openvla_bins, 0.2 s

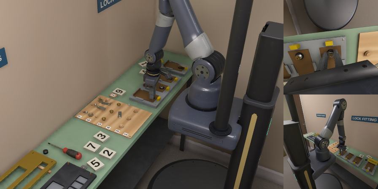R 53 2 1730, -2 83 56, -32 53 -79, 21. Base. Camera 1008, 2 -82 -57

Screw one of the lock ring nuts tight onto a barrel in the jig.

128 128 128 128 129 128 75 128 128 128
